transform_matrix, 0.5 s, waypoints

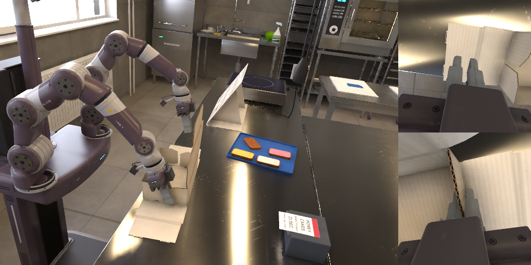R 501 -99 22, 41 4 -91, 8 -100 0, 7. L 454 264 110, 27 -10 -96, 6 -99 12, 12. Base. Camera 725 -863 691, -17 87 -46, 97 24 9
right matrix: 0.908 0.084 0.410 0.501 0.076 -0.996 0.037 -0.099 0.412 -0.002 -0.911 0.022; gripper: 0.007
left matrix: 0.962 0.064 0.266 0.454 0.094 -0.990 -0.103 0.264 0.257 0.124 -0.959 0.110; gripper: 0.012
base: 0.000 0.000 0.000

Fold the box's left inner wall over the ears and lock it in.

right matrix: 0.911 0.081 0.405 0.501 0.075 -0.997 0.031 -0.100 0.406 0.003 -0.914 0.018; gripper: 0.000
left matrix: 0.962 0.061 0.266 0.450 0.094 -0.989 -0.112 0.305 0.256 0.133 -0.957 0.091; gripper: 0.011
